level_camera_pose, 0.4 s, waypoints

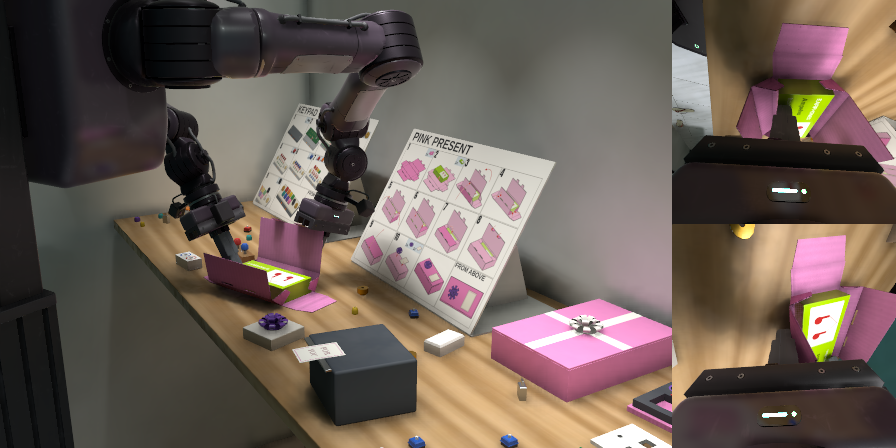R -61 446 1300, -36 93 -12, -60 -33 -73, 0. L -198 439 1288, 42 88 -24, 64 -10 76, 0. Base. Camera 1265, 0 27 96, 100 2 0
R485612575464593488440467427000 L451610572542588476564490576000 B500500500

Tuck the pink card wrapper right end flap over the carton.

R493613574463592484441464428000 L451611573542588477564490576000
